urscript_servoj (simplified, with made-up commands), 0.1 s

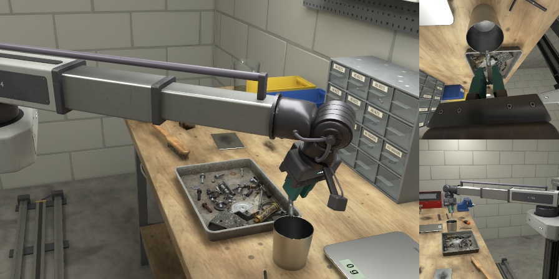R joints 39 193 193 17 -108 -136, 650 -417 175, -7 41 -91, -98 -17 0, 15. Torso joints 772. Base. Camera 233 -1078 621, 30 86 -41, 95 -32 2
servoj([0.6767, 0.193, 0.193, 0.2953, -1.8851, -2.3753])
rq_move(213)
set_torso([0.772])
set_base([0.000, 0.000, 0.0000])

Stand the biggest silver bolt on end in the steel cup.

rq_move(221)
set_torso([0.751])
